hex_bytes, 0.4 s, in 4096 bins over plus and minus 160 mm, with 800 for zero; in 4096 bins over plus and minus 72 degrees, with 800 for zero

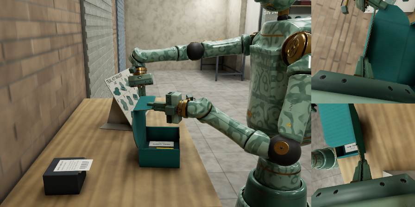R -59 333 1216, 12 92 -37, -99 15 6, 2. L -19 296 1003, -91 4 41, 4 100 1, 2. Base. Camera 525, 0 27 96, 100 0 0

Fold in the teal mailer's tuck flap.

8018127FA8157FF807FEC80681F80F8577FB810FF6800800800
